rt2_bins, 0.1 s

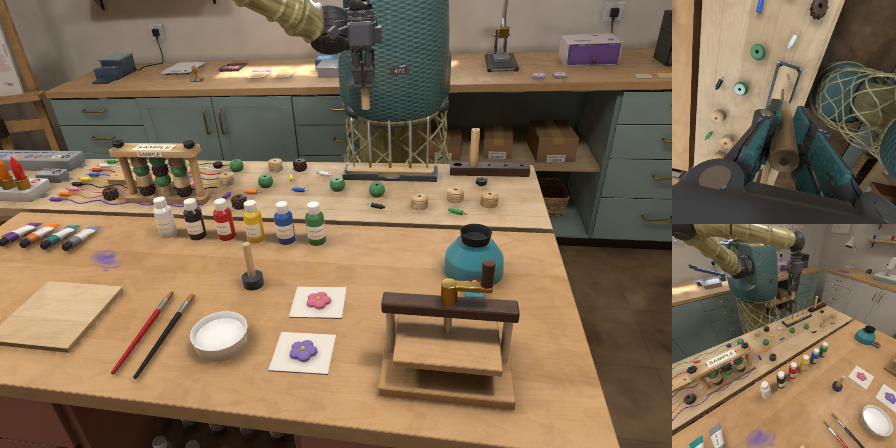R 534 -114 1111, 1 1 -100, -99 16 -1, 17. Base. Camera 1854 -112 1467, -86 -7 -51, -4 100 -7

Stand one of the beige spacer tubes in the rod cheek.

0 128 123 128 128 128 128 255 128 128 128
